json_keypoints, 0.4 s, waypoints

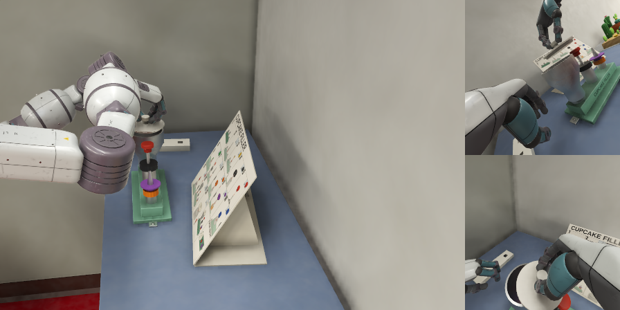R 663 322 263, -1 40 -92, 100 0 -1, 19, tips 22 37 153, 34 77 155, 9 77 155. L 659 518 108, 37 -26 -89, -73 52 -45, 29, tips 22 -33 153, 34 -83 154, 9 -83 154. Base. Camera 442 -1226 914, 29 84 -45, 95 -31 3
{"right": {"points": [663.9, 274.0, 372.6, 643.5, 321.7, 262.7, 682.8, 321.7, 262.4], "thumb": [22.2, 37.4, 153.3], "index": [34.2, 76.7, 154.9], "middle": [8.7, 77.4, 154.6]}, "left": {"points": [614.4, 549.4, 214.5, 641.4, 531.1, 96.5, 677.1, 505.8, 118.8], "thumb": [21.7, -33.4, 152.8], "index": [33.9, -82.7, 154.5], "middle": [8.5, -82.9, 154.1]}, "base": [0.0, 0.0, 0.000]}

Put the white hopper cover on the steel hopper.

{"right": {"points": [667.1, 315.7, 357.2, 654.8, 364.2, 247.4, 679.3, 364.3, 247.5], "thumb": [24.4, 52.4, 149.3], "index": [32.8, 69.0, 152.7], "middle": [9.0, 71.1, 151.4]}, "left": {"points": [614.0, 549.6, 214.2, 641.2, 530.9, 96.3, 676.7, 505.8, 118.5], "thumb": [21.6, -32.7, 152.8], "index": [33.9, -83.2, 154.5], "middle": [8.6, -82.9, 154.1]}, "base": [0.1, 0.0, 0.000]}
